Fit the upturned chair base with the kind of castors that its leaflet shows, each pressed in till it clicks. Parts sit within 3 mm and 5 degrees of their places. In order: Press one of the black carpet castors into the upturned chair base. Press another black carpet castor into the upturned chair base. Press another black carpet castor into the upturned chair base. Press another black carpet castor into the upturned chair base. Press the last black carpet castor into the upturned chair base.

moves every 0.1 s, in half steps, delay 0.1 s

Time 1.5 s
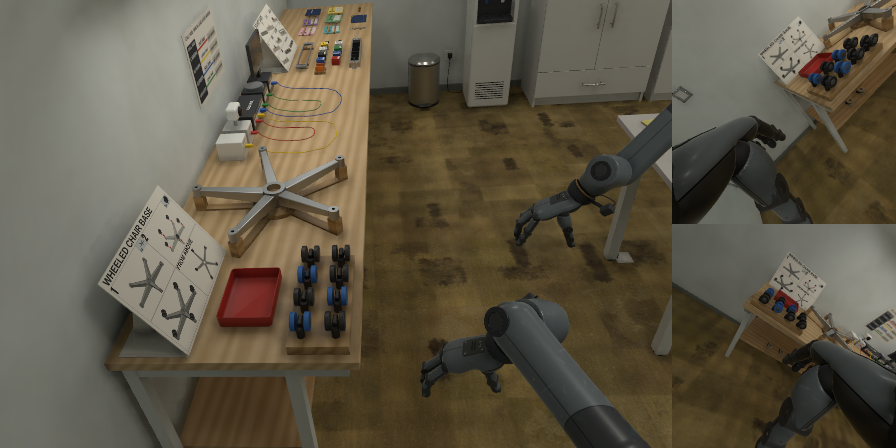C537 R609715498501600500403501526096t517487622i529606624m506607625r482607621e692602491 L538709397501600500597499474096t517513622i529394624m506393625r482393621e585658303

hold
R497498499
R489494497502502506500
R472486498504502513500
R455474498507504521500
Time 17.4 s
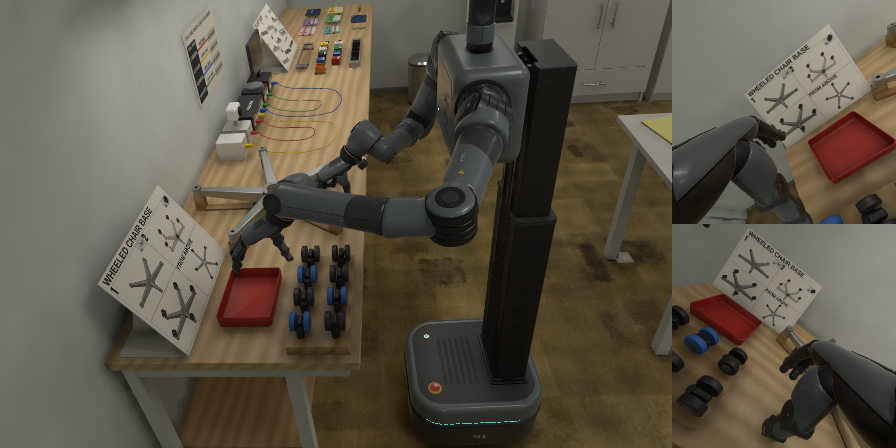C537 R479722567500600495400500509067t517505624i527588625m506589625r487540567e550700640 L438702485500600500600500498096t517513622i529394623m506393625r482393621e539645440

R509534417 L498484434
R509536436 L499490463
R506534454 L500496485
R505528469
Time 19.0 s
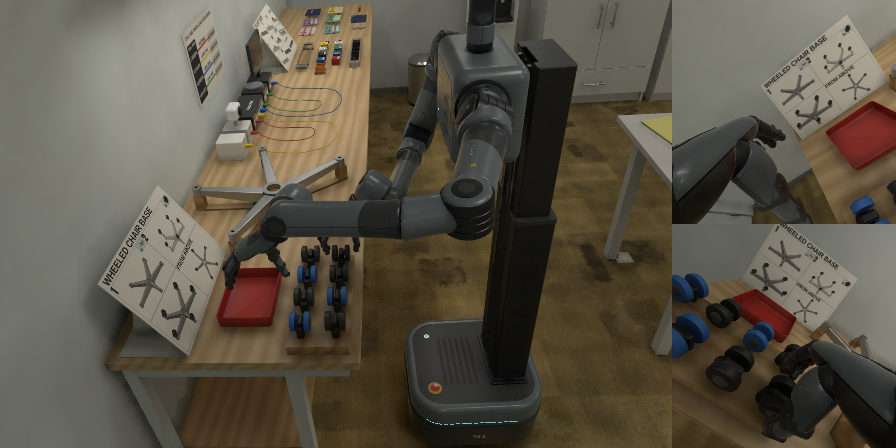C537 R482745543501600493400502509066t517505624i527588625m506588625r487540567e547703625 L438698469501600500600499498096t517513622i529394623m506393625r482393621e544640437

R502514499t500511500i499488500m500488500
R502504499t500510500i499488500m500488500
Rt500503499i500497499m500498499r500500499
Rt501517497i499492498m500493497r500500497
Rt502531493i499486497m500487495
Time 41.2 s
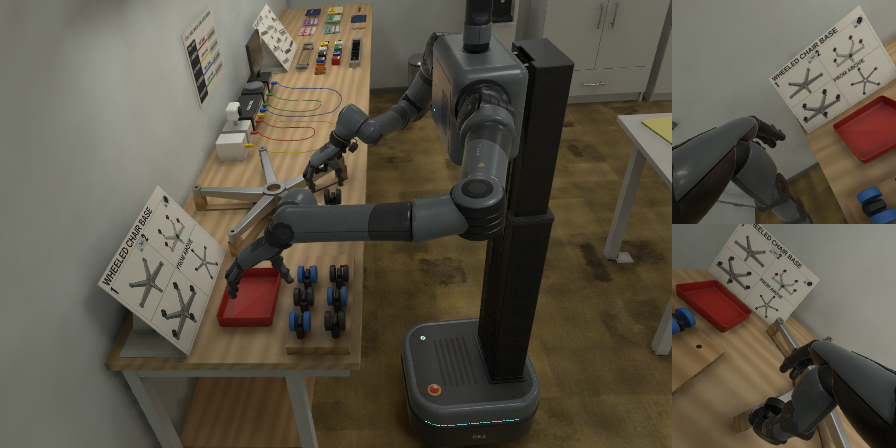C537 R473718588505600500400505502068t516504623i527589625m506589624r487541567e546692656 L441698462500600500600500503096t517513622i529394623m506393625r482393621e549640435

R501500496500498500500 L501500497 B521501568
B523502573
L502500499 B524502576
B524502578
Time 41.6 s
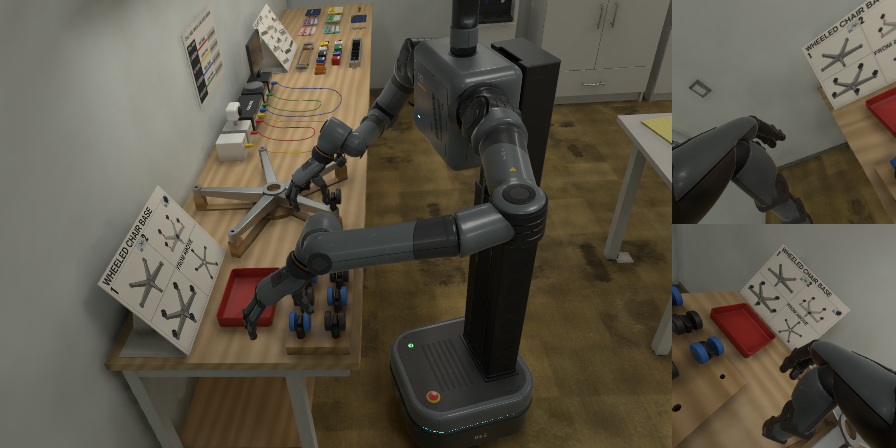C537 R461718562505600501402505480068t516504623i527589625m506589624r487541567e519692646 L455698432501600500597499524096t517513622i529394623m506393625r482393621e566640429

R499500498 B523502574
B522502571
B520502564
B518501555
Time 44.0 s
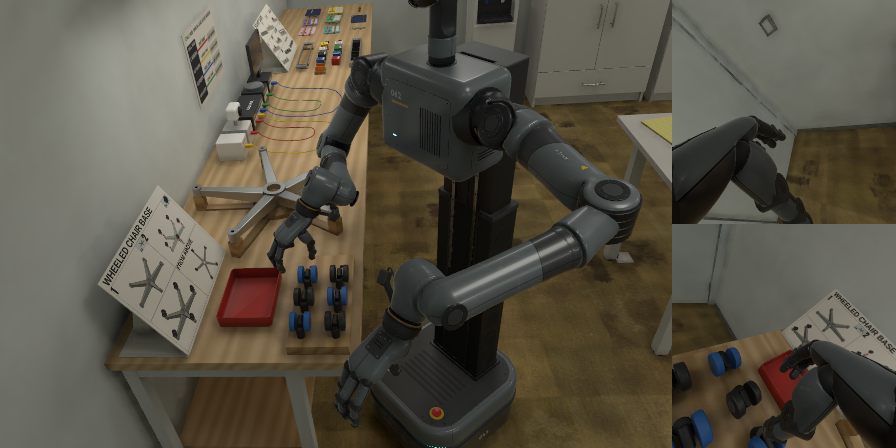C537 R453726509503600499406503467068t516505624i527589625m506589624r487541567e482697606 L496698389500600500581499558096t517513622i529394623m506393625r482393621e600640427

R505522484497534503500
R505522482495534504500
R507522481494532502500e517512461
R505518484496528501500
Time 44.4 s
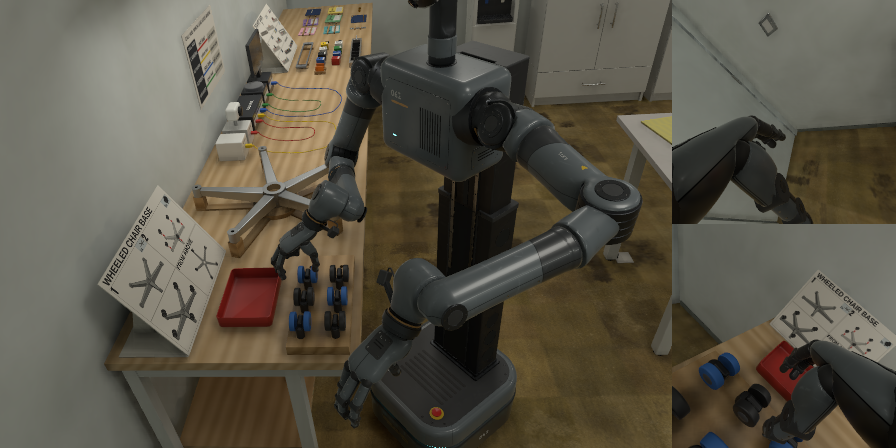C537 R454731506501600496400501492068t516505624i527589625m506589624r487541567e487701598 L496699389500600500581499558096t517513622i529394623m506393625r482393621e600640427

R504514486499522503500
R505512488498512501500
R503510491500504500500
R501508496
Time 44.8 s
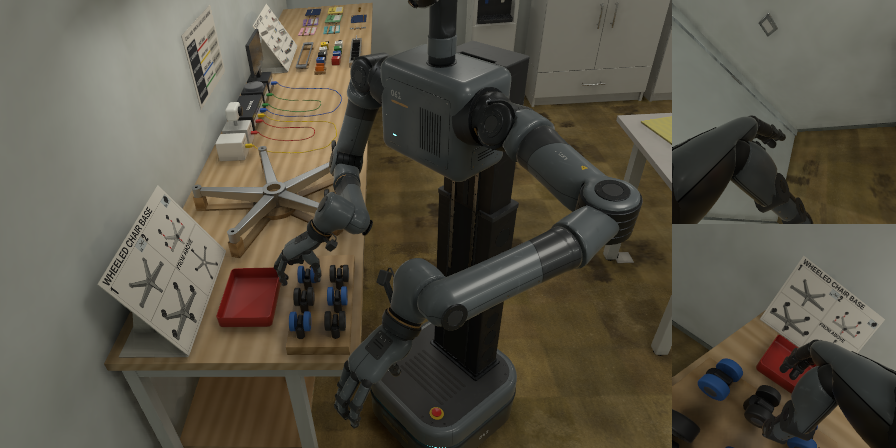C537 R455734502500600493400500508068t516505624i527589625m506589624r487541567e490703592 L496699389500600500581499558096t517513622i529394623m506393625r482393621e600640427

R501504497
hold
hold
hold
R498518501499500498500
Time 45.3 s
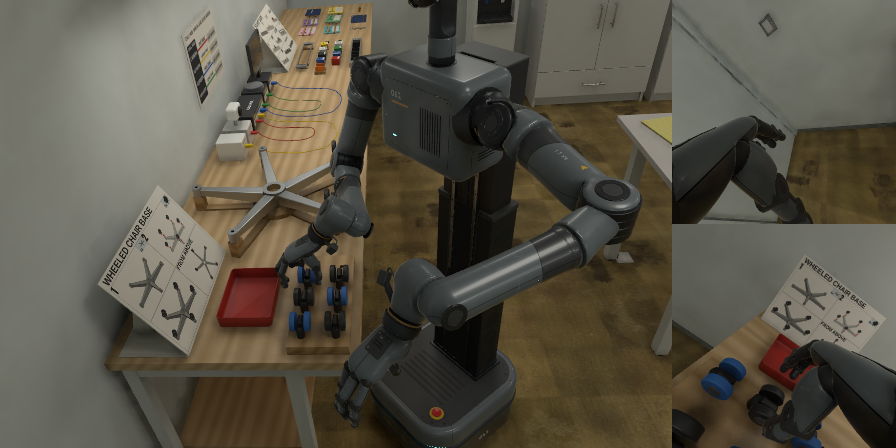C537 R456735501499600494400500508068t516505624i527589625m506589624r487541567e490703591 L496699389500600500581499558096t517513622i529394623m506393625r482393621e600640427

R498538501
R497552499497502499500
R499556498497502499500t501503500i500498500m500497500
R501546497t500509500i499493500m500492500
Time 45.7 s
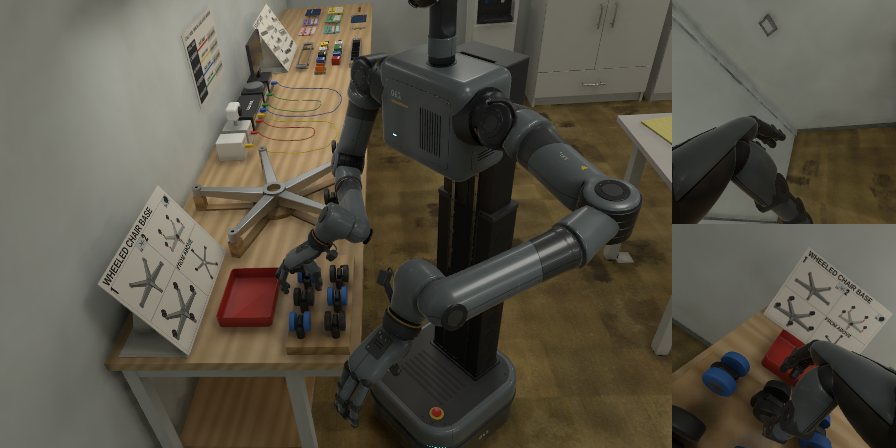C537 R455742501500600493400501509068t516505624i527589625m506589624r487541567e491703591 L496699389500600500581499558096t517513622i529394623m506393625r482393621e600640427

R501528497t500512500i499489500m500488500e496498501
R500512500t500512500i499489500m500488500
Rt500510500i499489500m500488500
Rt501503500i500498500m500498500
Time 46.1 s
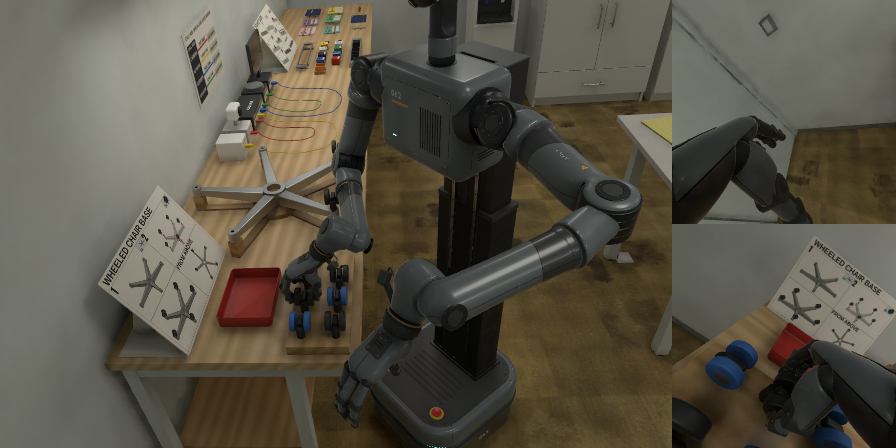C537 R455749501501600493400501509048t516514624i526579625m506579625r487541567e491703592 L496698389500600500581500558096t517513622i529394623m506393625r482393621e600640427

Rt502518497i500493499m500493498r500500498
Rt503532492i499488497m500488495r500500497
Rt503535491i499484497m500485495
Rt503536490i498480496m500481495r500500497
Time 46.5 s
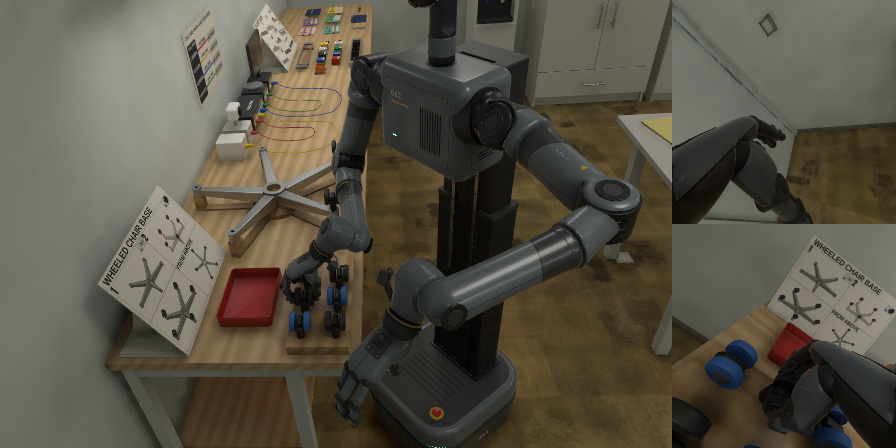C537 R456749501501600493400502509045t517516624i526578625m506578625r487541565e491703592 L496699389500600500581499558096t517513622i529394623m506393625r482393621e600640427

Rt503535490m500481495r500500497
R500496500
R501480502r500500497
R501460502
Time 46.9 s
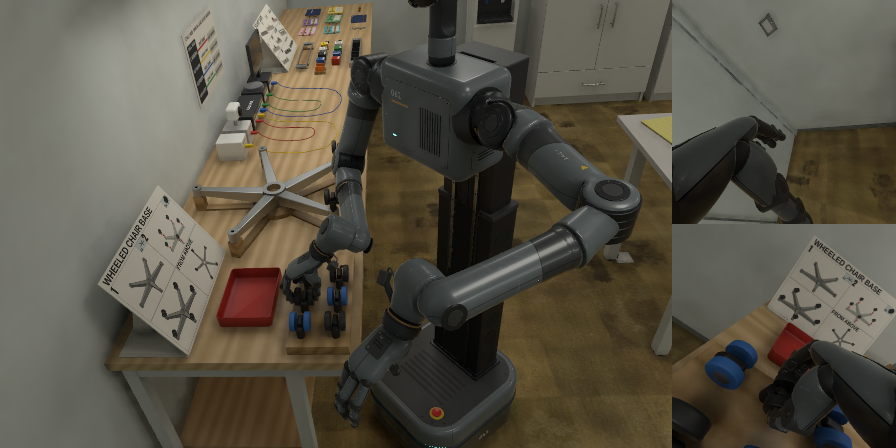C537 R455749501501600493400502509045t516516624i526577625m506578625r487541562e491703592 L496699389500600500581499558096t517513622i529394623m506393625r482393621e600640427

R500436506
R499416511i499481496r500501497
R491406524e485496505
R481406538e480492515
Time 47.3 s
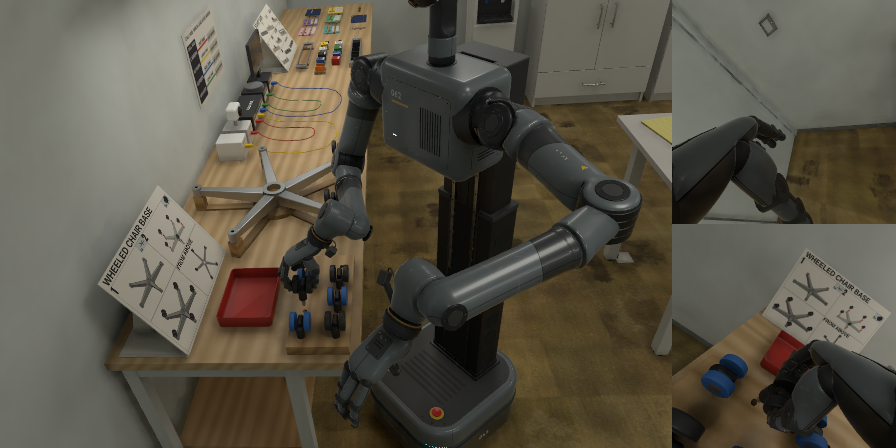C537 R456739502501600492400502509045t516516624i526577625m506578625r487541560e491703592 L496699389500600500581499558096t517513622i529394623m506393625r482393621e600640427

R461428561e482490537
R446458580502500499500r500501499e488486561
R438482589e493482576
R435492594502498499500 L499498503
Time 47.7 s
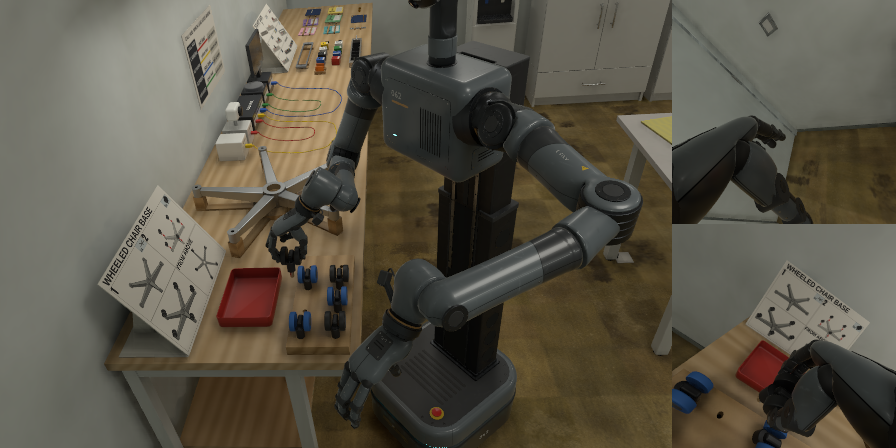C537 R450722512501600492400502509045t516516624i526577625m506578625r487542557e487701600 L496699389500600501581499558096t517513622i529394623m506393625r482393621e600640427

R435498592 L500500500
R436498590504500501500
R436498590e507470567
R436498590e509466567
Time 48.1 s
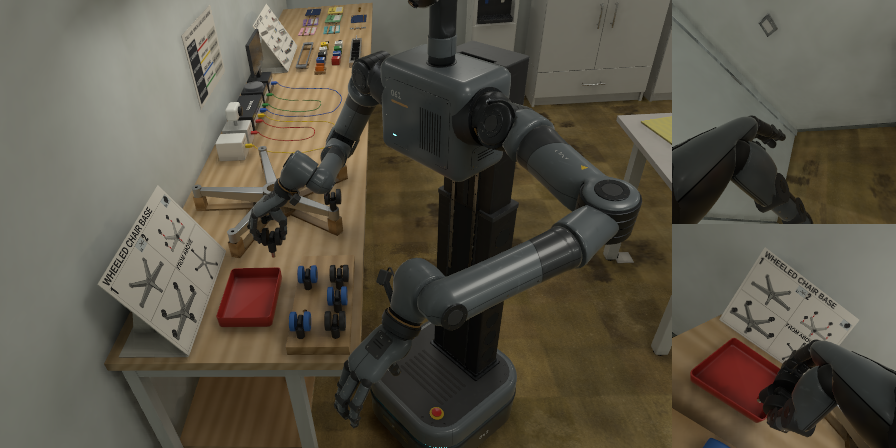C537 R434720534502600494400502508045t516516624i526577625m506578625r486543556e488696617 L496699389500600500581499558096t517513622i529394623m506393625r482393621e600640427

R435498592502500499500e511466562
R435498594e513468555
R433498593503500501500e511468549
R435498592
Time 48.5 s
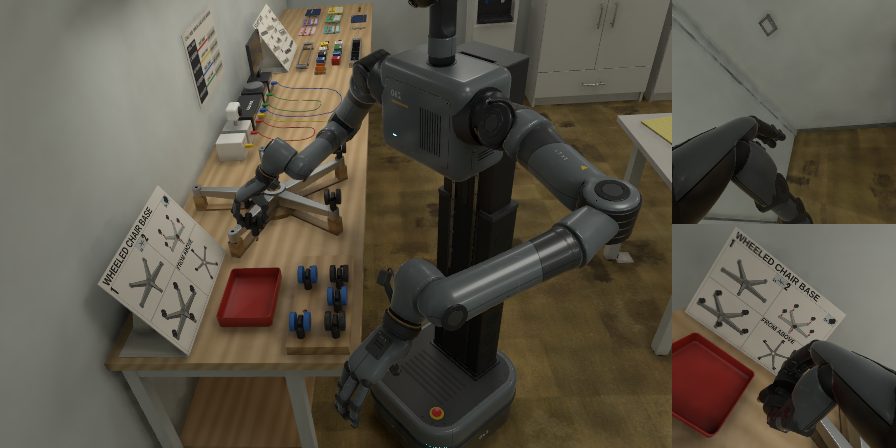C537 R420720554502600495400503508045t516516624i526577625m506578625r486543556e490689630 L496699389500600500581499558096t517513622i529394623m506393625r482393621e600640427

R435496592503500501500
R437498592
R435498592503500501500
R435498592e495472525
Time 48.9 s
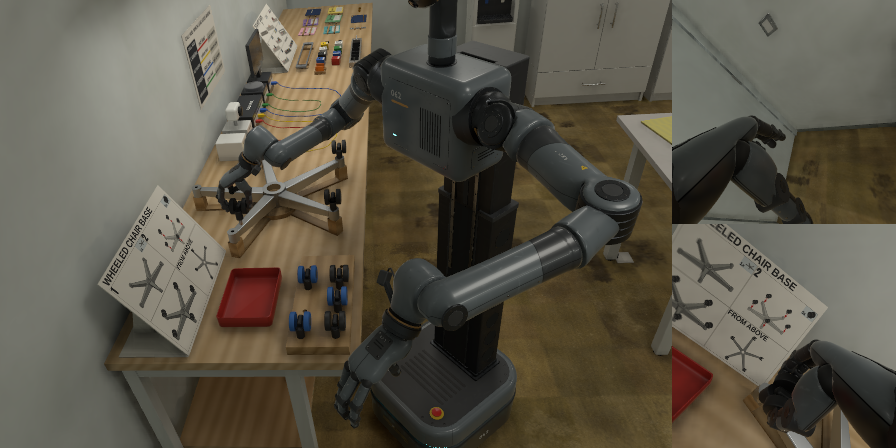C537 R405720574502600497400502508045t516516624i526577625m506578625r486543556e492683638 L496699389500600500581499558096t517513622i529394623m506393625r482393621e600640427

R435498592503500501500
R437498592504500499500
R435498592t505536489
R434496590503500501500
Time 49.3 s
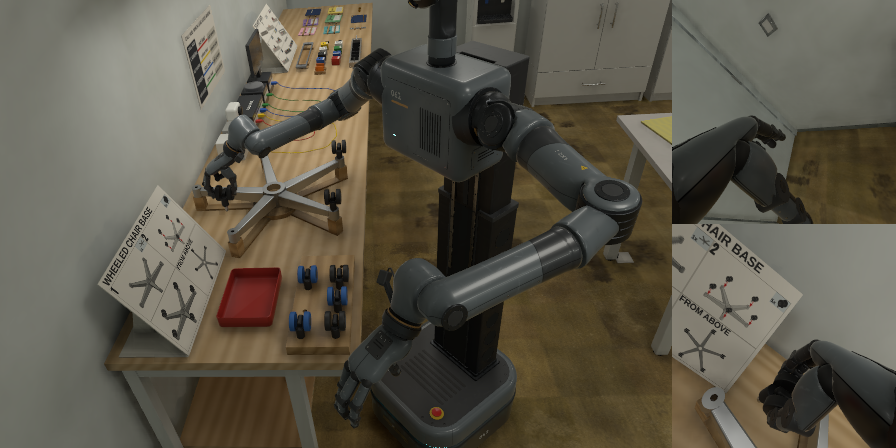C537 R391720594503600499400503507045t516516624i526577625m506578625r486543556e491677642 L496699389500600500581500558096t517513622i529394623m506393625r482393621e600640427

R437496592
R436498590503500501500e472472505
R435498592
R435498592
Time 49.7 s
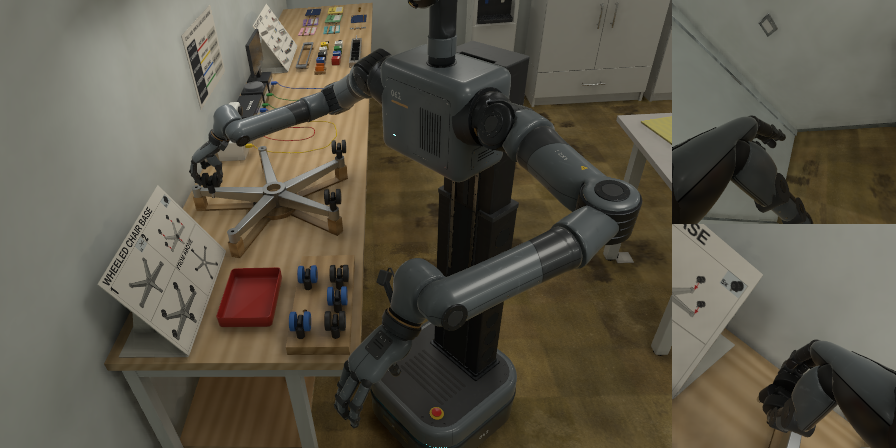C537 R377719614503600500400503507044t516516624i526577625m506578625r486543556e485672643 L496698389500600500581500558096t517513622i529394623m506393625r482393621e600640427

R439500586
R445504578
R452510568
R461514555
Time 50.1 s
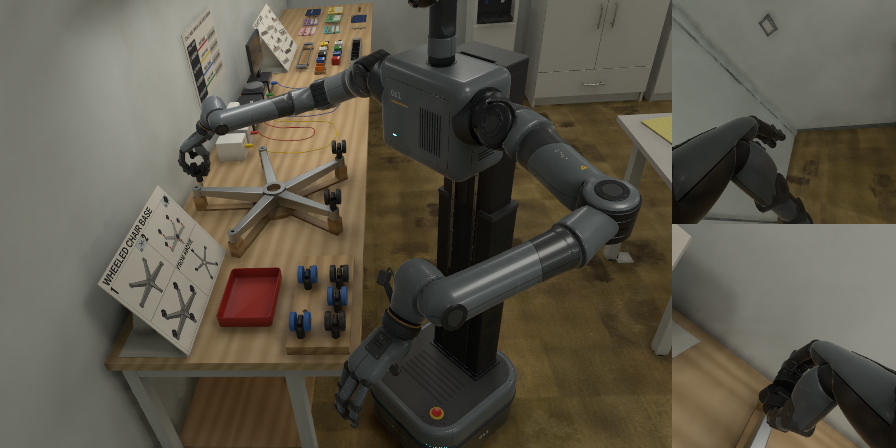C537 R364719632503600500400503507044t516516624i526577625m506578625r486543556e476668640 L496699389500600500581500558096t517513622i529394623m506393625r482393621e600640427

R470516543
R479518532
R485514519
R491510511
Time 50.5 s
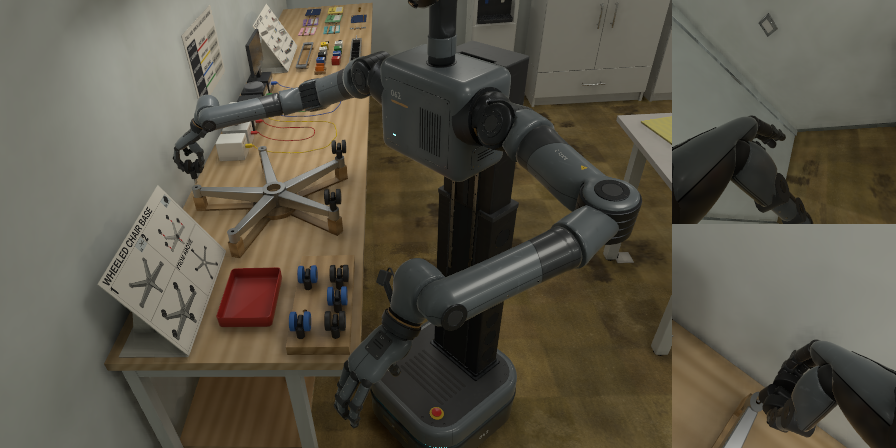C537 R357723643503600500400503507044t516516624i526577625m506578625r486543556e469666635 L496699389500600500581499558096t517513622i529394623m506393625r482393621e600640427

hold
hold
hold
hold
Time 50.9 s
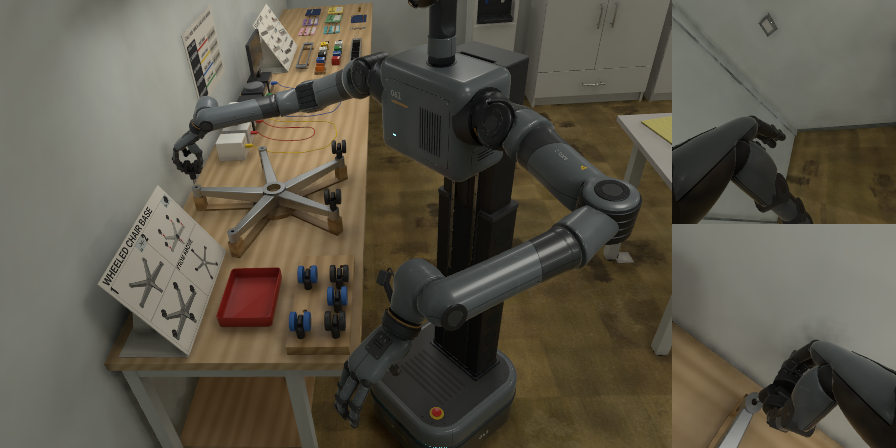C537 R356724644502600500400502507044t516516624i526577625m506578625r486543556e467666634 L496699389500600500581499558096t517513622i529394623m506393625r482393621e600640427

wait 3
R500500500
R502504499
R503506497
R503506497
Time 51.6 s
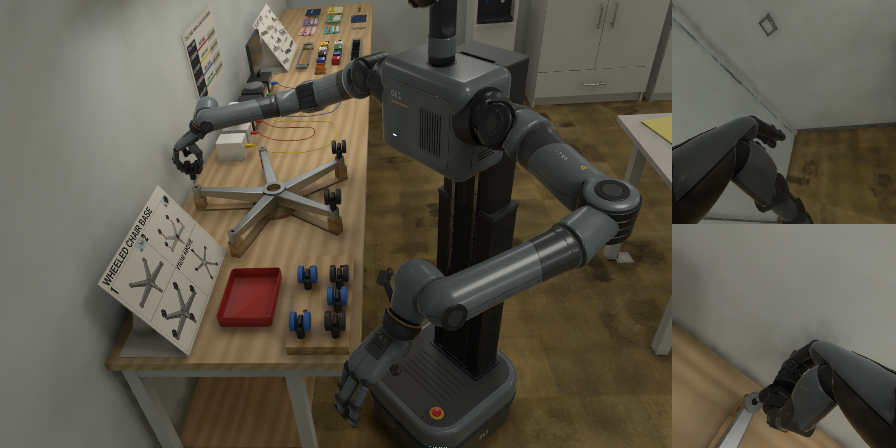C537 R356724644502600501400502507044t516516624i526577625m506578625r486543556e467666634 L496699389500600500581499558096t517513622i529394623m506393625r482393621e600640427

R501506497501500502500
R502506499
R502508499
R500508500
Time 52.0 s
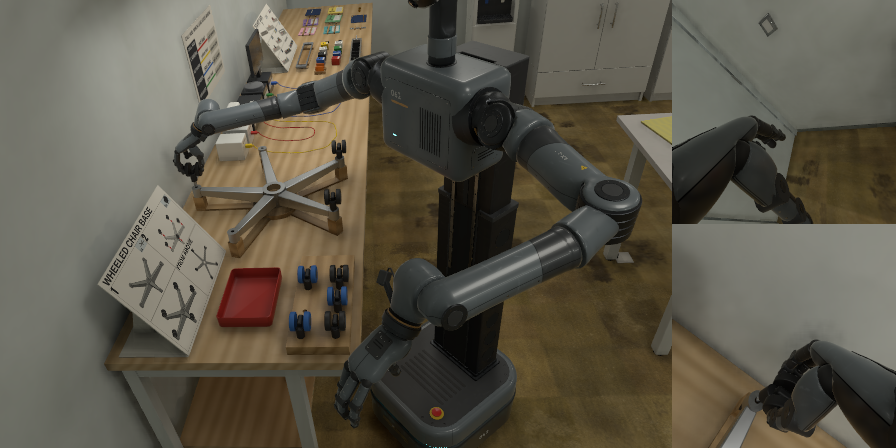C537 R356726644502600501400502507044t516516624i526577625m506578625r486543556e468667634 L496699389500600500581499558096t517513622i529394623m506393625r482393621e600640427

R499510498
R500510500
R500512500
R500510500
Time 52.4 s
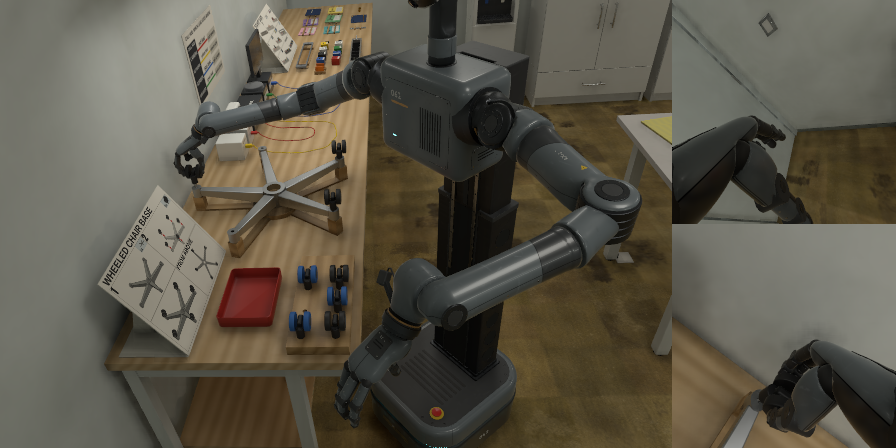C537 R356729644502600501400501507044t516516624i526577625m506578625r486543556e468668633 L496699389500600500581499558096t517513622i529394623m506393625r482393621e600640427

R500510500
R500510500
R500510500
R500508500
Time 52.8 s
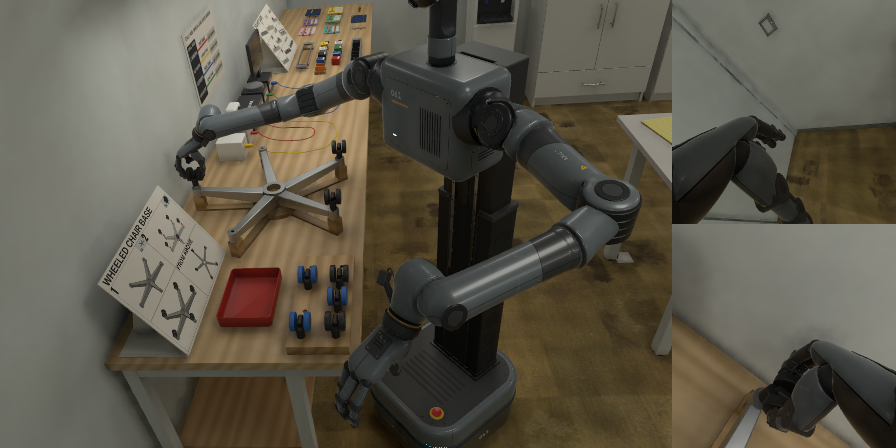C537 R356731644502600501400502507044t516516624i526577625m506578625r486543556e467669632 L496699389500600500581499558096t517513622i529394623m506393625r482393621e600640427

R500510500
R502510499
R502510499
R502514499
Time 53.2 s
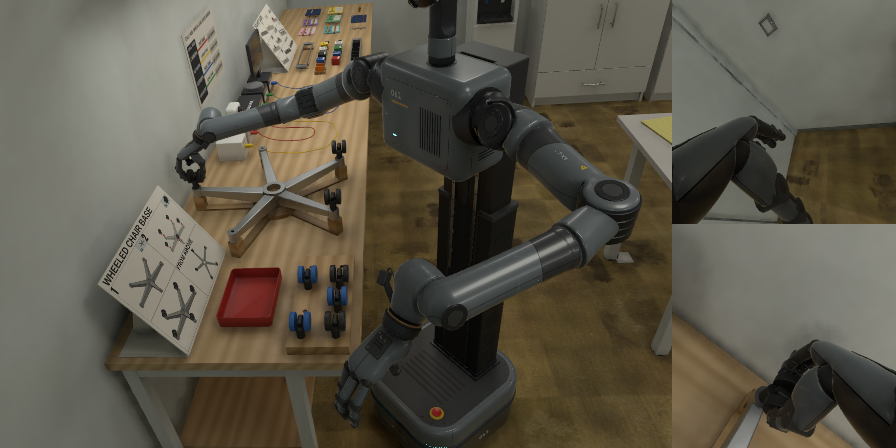C537 R356733643501600501400501507044t516516623i526577625m506578625r486543556e467670631 L496699389500600500581499558096t517513622i529394623m506393625r482393621e600640427

R500518500
R500522500
R500500500 B500500500
hold
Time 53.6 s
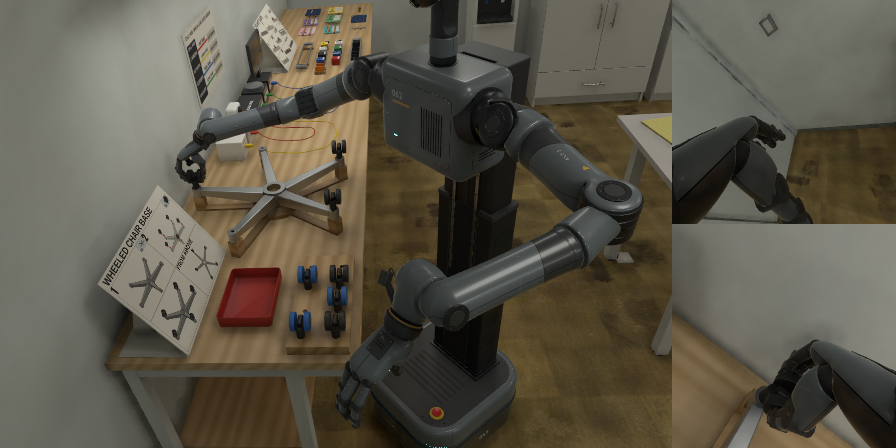C537 R356734643501600501400501507044t516516623i526577625m506578625r486543556e466670630 L496699389500600500581500558096t517513622i529394623m506393625r482393621e600640427

Rt505534490m500480493
hold
hold
hold
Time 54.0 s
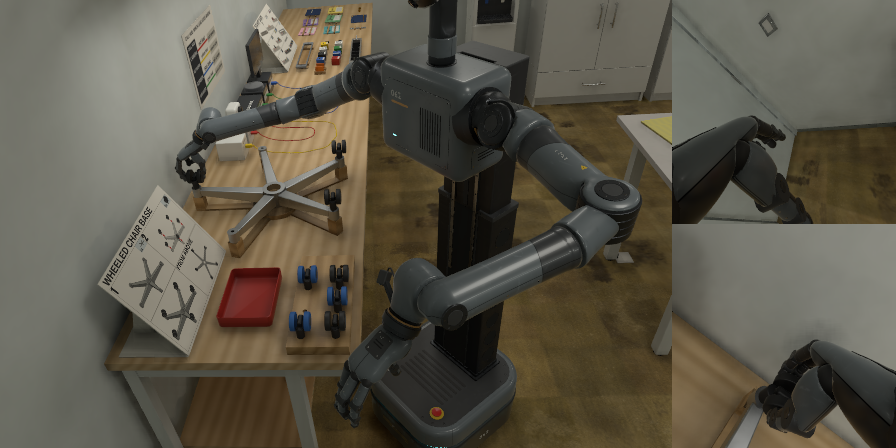C537 R356733644502600501400502507044t516516623i526577625m506577625r486543556e466670630 L496699389500600500581499558096t517513622i529394623m506393625r482393621e600640427

R503496501
R503492501
hold
R502492499
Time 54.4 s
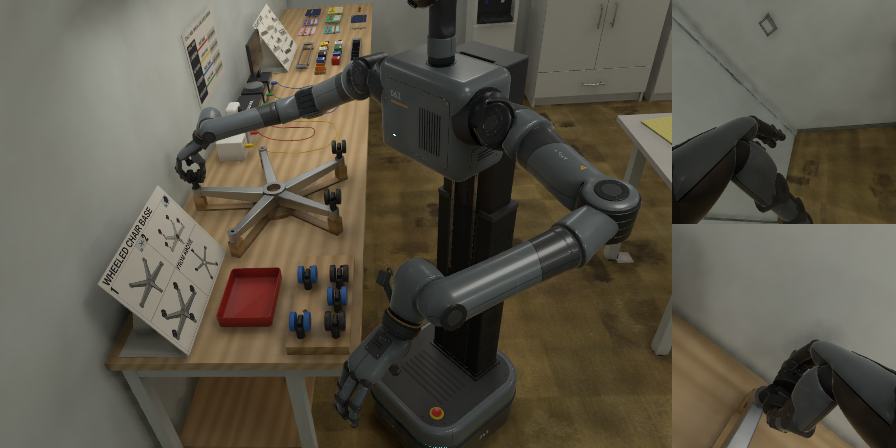C537 R356733644502600501400502507044t516516623i526577625m506577624r486543556e467669631 L495699389500600500581499558096t517513622i529394623m506393625r482393621e600640427

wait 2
R502496499t502519497i499491499m500490498
R502498499t500501500i500500501m500499500
Rt500499500i500501500m500501500
Rt500499500i500501500m500501500
Rt500498500i500501500m500501500
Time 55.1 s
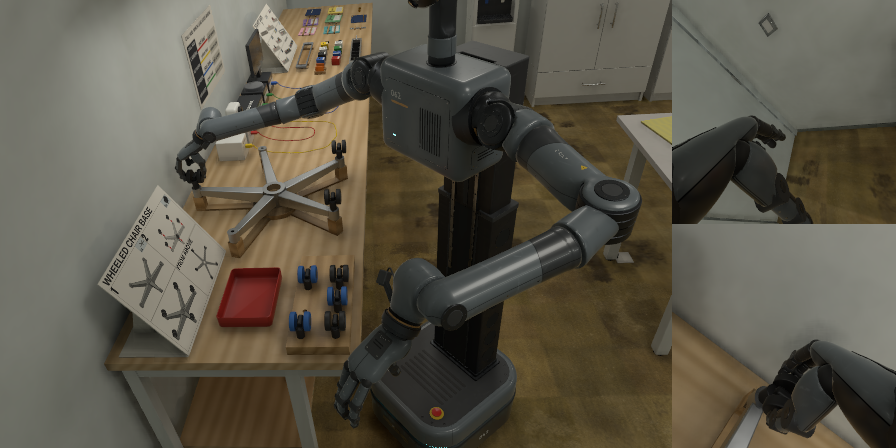C537 R356733644502600501400501507048t516514623i526579626m506579625r486543556e467670631 L496699389500600500581499558096t517513622i529394623m506393625r482393621e600640427

Rt500498500i500502500m500502500
Rt501491499i501508499m500508499r500499504
Rt501490500i501510499m500512499r500498506
Rt500493500i501507500m500508500r500497507
Ri500502500m500502500r500499506
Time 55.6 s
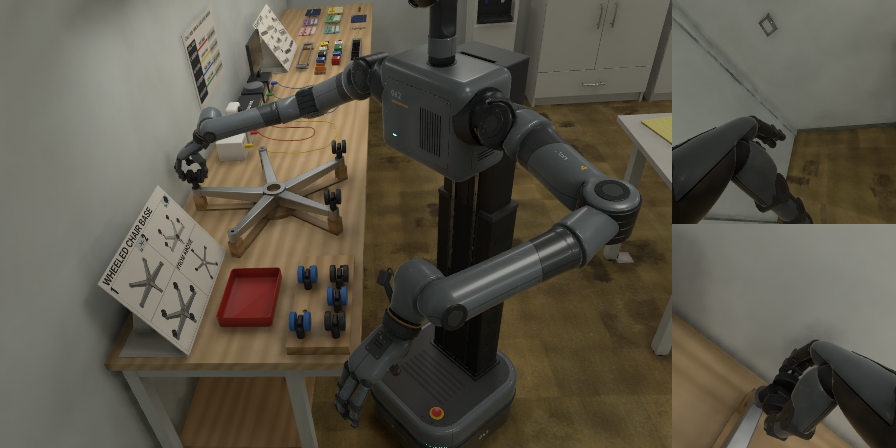C537 R356733644501600501400501507063t517507623i527586625m506587624r487541560e467670631 L496699389500600500581499558096t517513622i529394623m506393625r482393621e600640427

R501490502r500500504
R500472500
R505450494t500501500r500500502
R514430483
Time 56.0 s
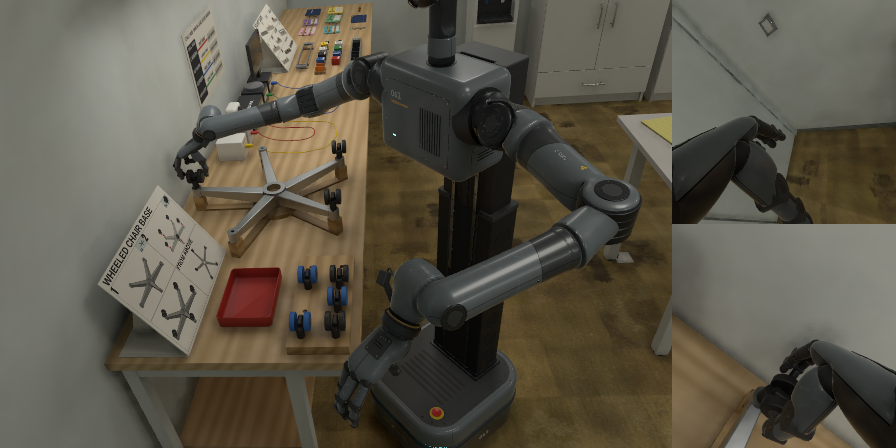C537 R356731644502600501400502507068t516504623i527588625m506589624r487540566e467669632 L496699389500600500581499558096t517513622i529394623m506393625r482393621e600640427

R532438462
R553466437
R566494418
R569504413
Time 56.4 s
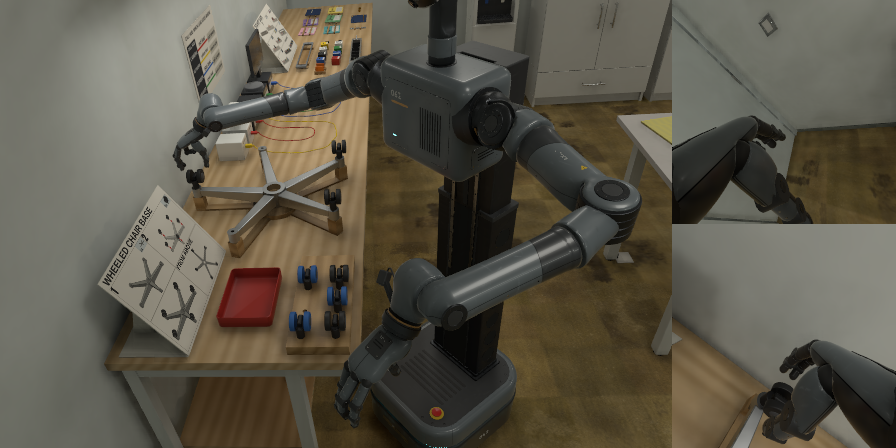C537 R362719636501600501400501507067t517505623i527588625m506589624r487540567e476668640 L496699389500600500581499558096t517513622i529394623m506393625r482393621e600640427

R570508410497500499500
R570510410
R573510412497500499500
R573508412497500499500e539520502
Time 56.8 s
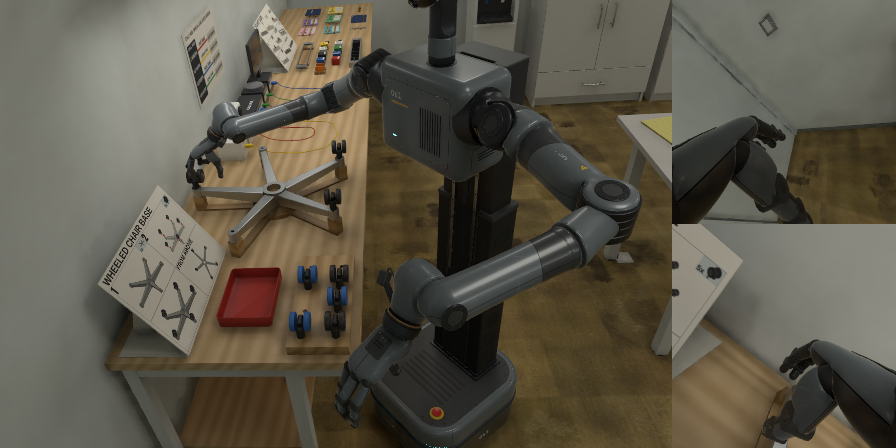C537 R377720617501600501400501507067t517505623i527588625m506589624r487540567e487673643 L496699389500600500581499558096t517513622i529394623m506393625r482393621e600640427

R573508412497500499500e534518500
R573508414497500499500e530520497
R574508416
R574508418497500499500
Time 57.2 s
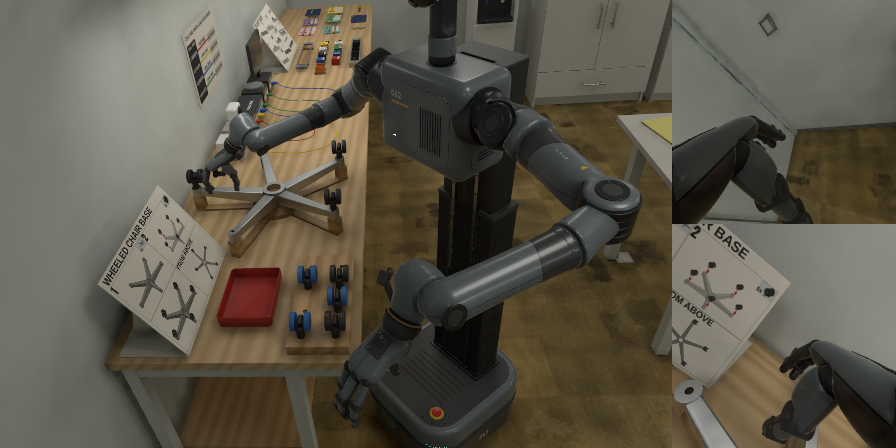C537 R393721598500600499400501508067t517505623i527588625m506589624r487540567e495678643 L496699389500600500581499558096t517513622i529394623m506393625r482393621e600640427

R577508419
R578508421497500499500
R580508422e521520487
R583508423497500499500e519518488
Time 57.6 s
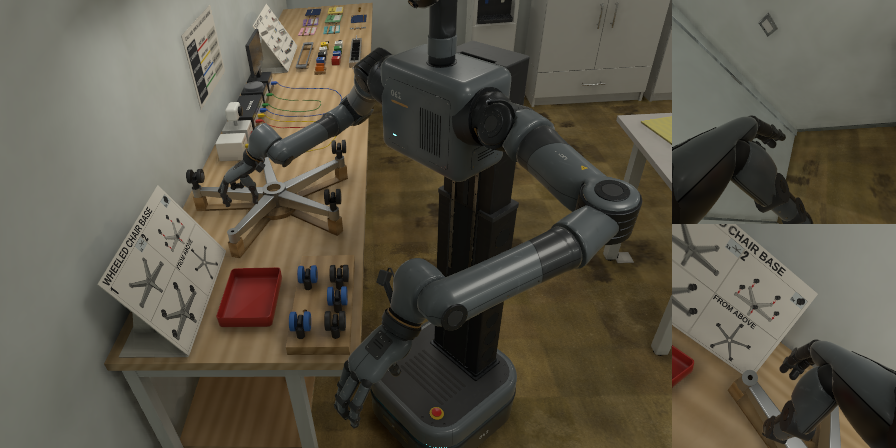C537 R410723580500600498400501508067t517505623i527588625m506589624r487540567e501683640 L496699389500600500581499558096t517513622i529394623m506393625r482393621e600640427

R583508425e518520484
R583508425497498499500e517524480
R584506427498498501500e515524476
R586508428498500501500e515524474
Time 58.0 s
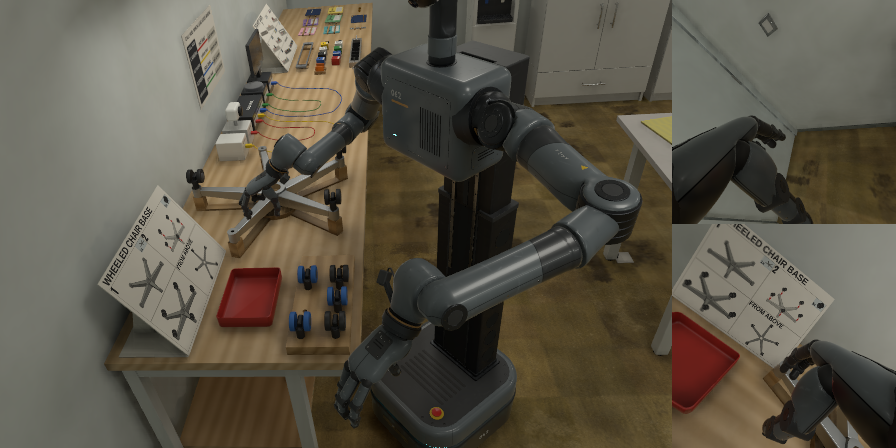C537 R428725564500600497400501508067t517505623i527588625m506589624r487540567e505688637 L496699389500600500581499558096t517513622i529394623m506393625r482393621e600640427

R587508430497500499500e514526470
R588506432e514528466
R588506432497500499500e515528462
R589508432e514528458
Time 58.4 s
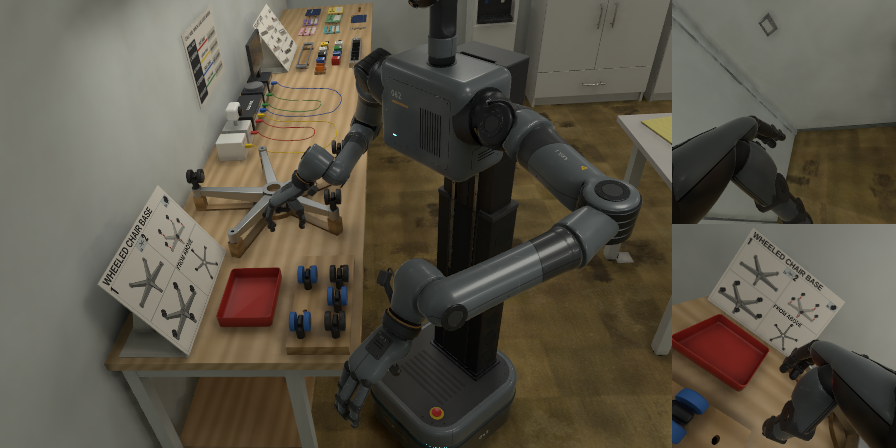C537 R447726549500600496400500508067t517505623i527588625m506589624r487540567e508693630 L496699389500600500581499558096t517513622i529394623m506393625r482393621e600640427

R589510432e515530453
R588508432e517530448
R581512437e518526450
R567522445497500499500e518520457
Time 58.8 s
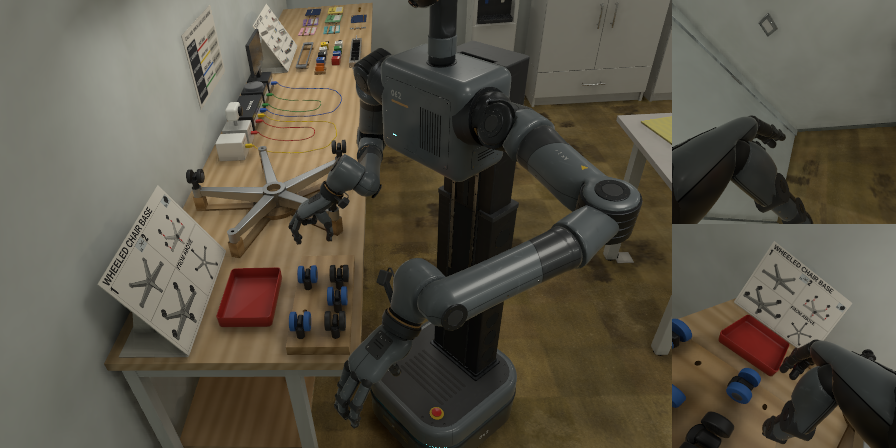C537 R466727534500600495400500508067t517505623i527588625m506589624r487540567e512700620 L496699389500600500581499558096t517513622i529394623m506393625r482393621e600640427

R553528456e515514468
R538530467
R524526478
R515520487
